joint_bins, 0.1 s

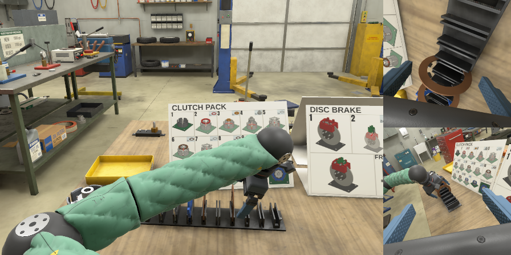R joints 61 57 -34 121 -76 48 -2, 702 -170 1122, 39 89 -22, 90 -42 -14, 110. L joints 88 49 -80 114 -116 101 -32, 784 244 889, 39 26 -89, -92 10 -37, 110. Torso joints 464. Base. Camera 61 390 1359, 94 -2 -35, -2 -100 -1

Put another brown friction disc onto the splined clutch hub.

128 128 128 128 128 128 128 255 126 128 127 127 126 126 127 255 128 128 128 128
